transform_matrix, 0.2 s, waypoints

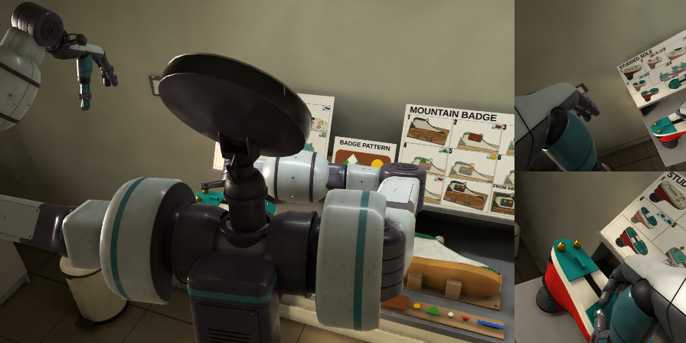R 578 229 211, 0 -1 -100, 95 31 0, 7, tips 23 38 133, 28 76 135, 9 56 92. L 454 522 682, 0 0 -100, -100 0 0, 119, tips 21 14 152, 30 -130 154, 6 -130 154. Base. Camera -634 -244 1216, 79 26 -56, 24 -97 -10
right matrix: -0.306 0.952 0.002 0.578 0.952 0.306 -0.006 0.229 -0.006 0.000 -1.000 0.211; gripper: 0.007; thumb: 0.023 0.038 0.133; index: 0.028 0.076 0.135; middle: 0.009 0.056 0.092
left matrix: -0.001 -1.000 0.000 0.454 -1.000 0.001 -0.002 0.522 0.002 0.000 -1.000 0.682; gripper: 0.119; thumb: 0.021 0.014 0.152; index: 0.030 -0.130 0.154; middle: 0.006 -0.130 0.154
base: 0.000 0.000 0.000

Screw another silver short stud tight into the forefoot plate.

right matrix: -0.306 0.952 0.002 0.578 0.952 0.306 -0.006 0.228 -0.006 0.000 -1.000 0.211; gripper: 0.002; thumb: 0.012 0.043 0.133; index: 0.039 0.072 0.135
left matrix: -0.001 -1.000 0.000 0.454 -1.000 0.001 -0.001 0.521 0.001 0.000 -1.000 0.682
